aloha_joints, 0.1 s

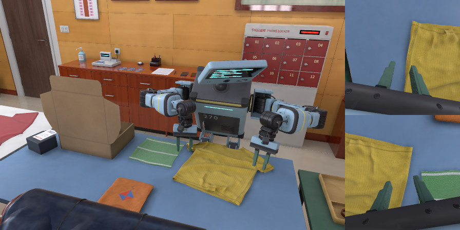R joints 138 25 -88 89 95 -92 50, 582 -99 895, 13 3 -99, 23 -97 1, 47. L joints 138 49 -89 99 91 -85 30, 596 252 892, 27 -8 -96, -34 -94 -1, 33. Torso joints 256. Base. Camera 1572 163 1536, -87 -28 -41, -32 95 1
[2.410, 0.857, -1.557, 1.725, 1.581, -1.480, 0.522, 0.30, 2.413, 0.437, -1.544, 1.547, 1.653, -1.610, 0.878, 0.43, 0.256, 0.000, 0.000, 0.000]

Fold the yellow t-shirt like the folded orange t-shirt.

[2.372, 0.774, -1.561, 1.639, 1.503, -1.410, 0.586, 0.30, 2.384, 0.411, -1.568, 1.471, 1.589, -1.573, 0.963, 0.38, 0.256, 0.000, 0.000, 0.000]
